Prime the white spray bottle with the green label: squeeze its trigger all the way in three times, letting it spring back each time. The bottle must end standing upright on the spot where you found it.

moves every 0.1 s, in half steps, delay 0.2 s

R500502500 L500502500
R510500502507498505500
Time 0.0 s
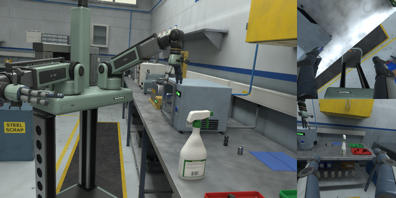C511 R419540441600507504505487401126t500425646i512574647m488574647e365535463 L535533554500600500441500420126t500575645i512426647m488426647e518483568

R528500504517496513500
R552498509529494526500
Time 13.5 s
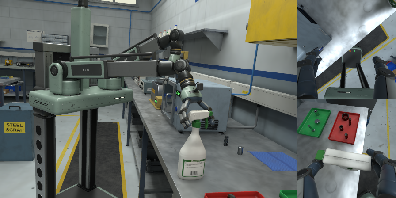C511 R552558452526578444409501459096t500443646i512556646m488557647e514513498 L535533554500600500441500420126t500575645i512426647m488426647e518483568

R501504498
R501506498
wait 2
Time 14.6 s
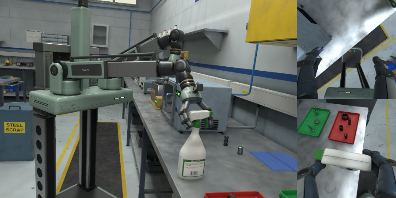C511 R551558452525578443409500459076t500452646i512545646m488546647e514514498 L535533554500600500441500420126t500575645i512426647m488426647e518483568

R496504499500500506500t500496500i500499500m500500499
R496504500499500508500t500511499i500494499m500495499
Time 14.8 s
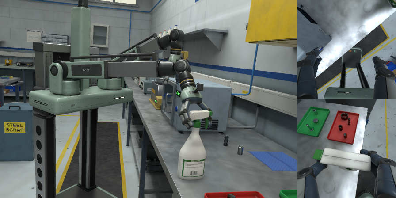C511 R551558451524579443409498459069t500454646i512540646m488540647e514514498 L535533554500600500441500420126t500575645i512426647m488426647e518483568

Rt500528496i500486497m500487497
R496502500498500506500t500536493i500477495m500478496
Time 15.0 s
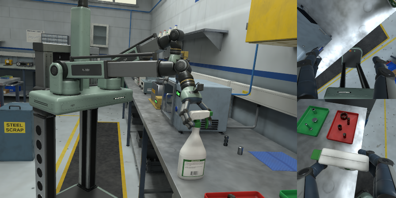C511 R550558451523579443409497459068t500451646i512536646m488536647e514513498 L535533554500600500441500420126t500575645i512426647m488426647e518482568

R496502499t500531493i500478495m500480496
Rt500532490i500472493m500474494
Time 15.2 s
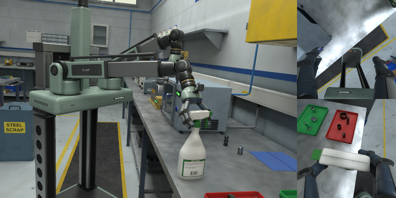C511 R550559451521579443409494459061t500456645i512535646m488534646e515513498 L536533554500600500441500420126t500575645i512426647m488426647e518483568

Rt500532489
Rt500533489i500475495
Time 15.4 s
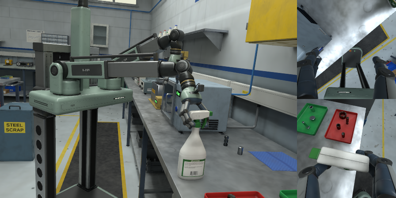C511 R550559451520579442409493459049t500464645i512530644m488529645e515514498 L535533554500600500441500420126t500575645i512426647m488426647e518483568

Ri500477495m500479495
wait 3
R501496503
hold
hold
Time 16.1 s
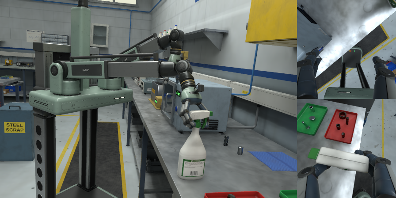C511 R550559451520579442409493459048t500462645i512527644m488526644e515514498 L535533554500600500441500420126t500575645i512426647m488426647e518482568

hold
hold
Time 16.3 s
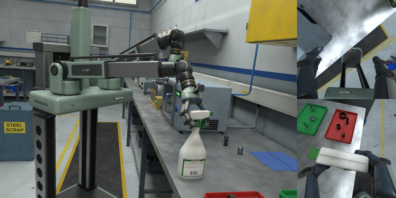C511 R550559451520579442409493459048t500462645i512527644m488526644e515514498 L536533554500600500441500420126t500575645i512426647m488426647e518482568

R499496502501500498500t500526493i500483497m500485497
R502496501501500496500t500509499i500494500m500495500
R504494501501500492500t500499500i500501500m500501500
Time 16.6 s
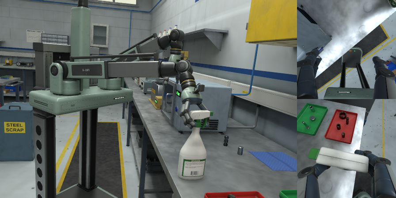C511 R550559451520579442409493459048t500462645i512527644m488526644e516514498 L536533554500600500441500420126t500575645i512426647m488426647e518482568

R504496501502500490500t500497500i500503500m500503500
R503496503502500490500t500498500i500504500m500504500
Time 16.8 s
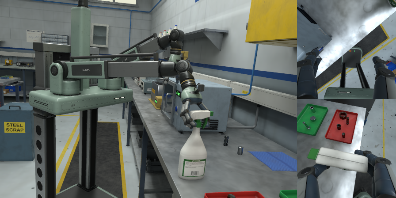C511 R550559451521579442409494459050t500460645i512528645m488527645e515514498 L536533554500600500441500420126t500575645i512426647m488426647e518482568

R503496503503500493500t500490500i500520501m500520501
R502494505502500494500t500477499i500535500m500535500
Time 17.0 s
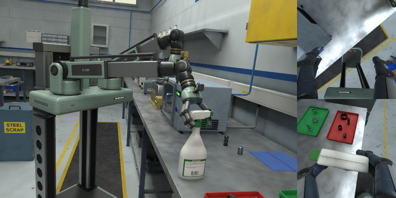C511 R551558451523578443409497459062t500453645i512532645m488532645e515514498 L536533554500600500441500420126t500575645i512426647m488426647e518482568

R499492508t500469498i500547497m500550495
R494484515t500481500i500527499m500529498
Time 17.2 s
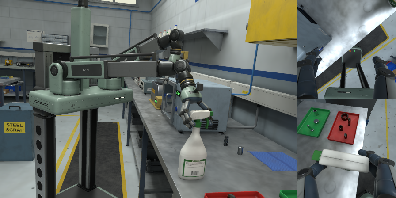C511 R551558451525578443409500459076t500448645i512542646m488542646e514513498 L535533554500600500441500420126t500575645i512426647m488426647e518482568

R491472524t500495501i500510500m500510500
R486452537t500499501i500498502m500496503
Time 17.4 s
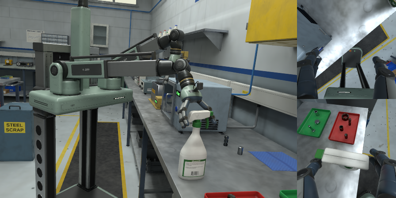C511 R551557452526578443409501459126t500427645i512573646m488574645e513513498 L535533554500600500441500420126t500575645i512426647m488426647e518482568

R480438548t500501500i500497501m500496502
R475428555
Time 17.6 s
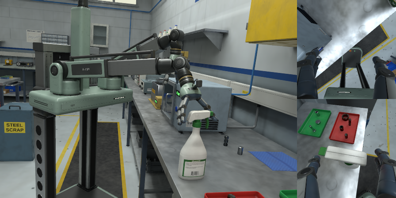C511 R551554454526578443409501459126t500425646i512576646m488578645e513511499 L535533554500600500441500420126t500575645i512426647m488426647e518483568

R476424557i500499500
R479434550
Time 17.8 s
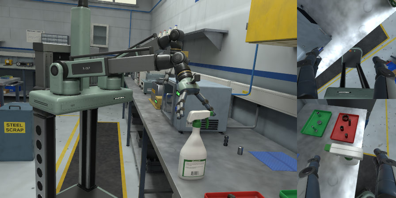C511 R549549458526578443409501459126t500425646i512574647m488575646e511507502 L535533554500600500441500420126t500575645i512426647m488426647e518483568

R482448540
R488470525
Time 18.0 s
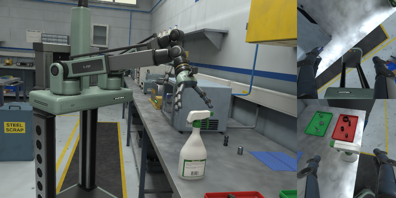C511 R547542463526578443409501459126t500426645i512574646m488574647e509502507 L535533554500600500441500420126t500575645i512426647m488426647e518483568

R495486513
hold
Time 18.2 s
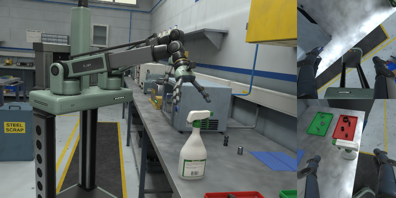C511 R545538466526578443409501459126t500426645i512574646m488574647e507498510 L535533554500600500441500420126t500575645i512426647m488426647e518483568

R500500500
hold
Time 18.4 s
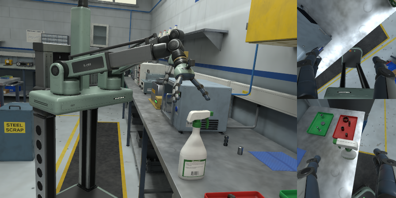C511 R545537467526578443409501459126t500425645i512574646m488574647e507496511 L535533554500600500441500420126t500575645i512426647m488426647e518483568

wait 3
R499504497
hold
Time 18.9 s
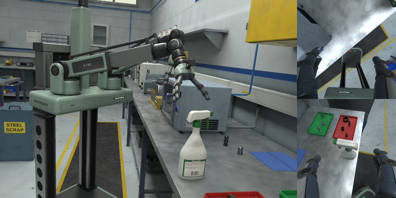C511 R545537467526578443409501459126t500425645i512574646m488574647e507496511 L535533554500600500441500420126t500575645i512426647m488426647e518483568

hold
R500504500
hold
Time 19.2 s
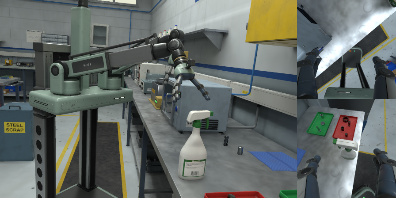C511 R545537467526578443409501459126t500425645i512574646m488574647e507496511 L535533554500600500441500420126t500575645i512426647m488426647e518483568

hold
hold
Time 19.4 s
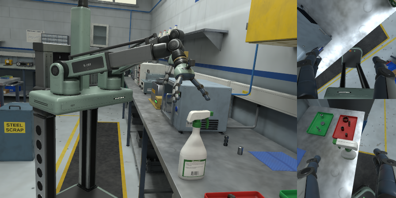C511 R545537467526578443409501459126t500425645i512574646m488574647e507496511 L535533554500600500441500420126t500575645i512426647m488426647e518482568

hold
hold
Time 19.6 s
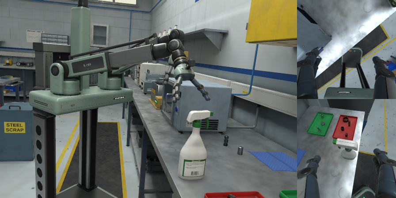C511 R545537467526578443409501459126t500425645i512574646m488574647e507496511 L535533554500600500441500420126t500575645i512426647m488426647e518483568

hold
hold
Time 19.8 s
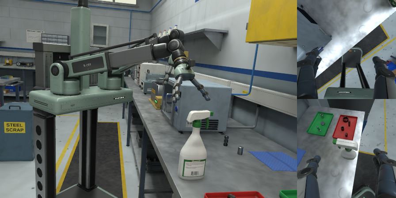C511 R545537467526578443409501459126t500425645i512574646m488574647e507496511 L535533554500600500441500420126t500575645i512426647m488426647e518482568

hold
hold
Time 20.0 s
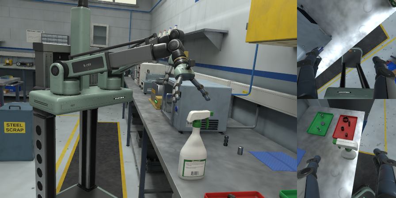C511 R545537467526578443409501459126t500425645i512574646m488574647e507496511 L535533554500600500441500420126t500575645i512426647m488426647e518482568

done
